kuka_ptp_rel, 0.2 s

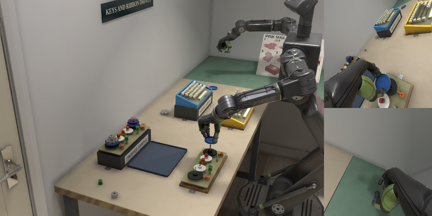R joints 106 75 -107 97 67 -60 47, 522 -457 1000, 1 0 -100, 94 -33 1, 9, tips 17 30 106, 18 65 108, 6 43 74, -10 40 66, -22 39 59. L joints 70 106 -88 82 137 -59 -76, 304 589 932, 2 -2 -100, -82 58 -3, 36, tips 14 -20 124, 24 -71 125, 6 -73 125, -10 -43 55, -22 -42 51. Torso joints 424. Base. Camera -46 1935 1687, 36 -84 -41, -92 -39 0

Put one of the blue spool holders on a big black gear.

R: PTP_REL {A1 0.02, A2 0.05, A3 0.00, A4 0.05, A5 -0.01, A6 -0.01, A7 0.00}
R: GRIP(9.2)
L: PTP_REL {A1 -0.03, A2 -0.05, A3 -1.08, A4 -0.28, A5 0.77, A6 0.58, A7 -1.14}
L: GRIP(21.4)
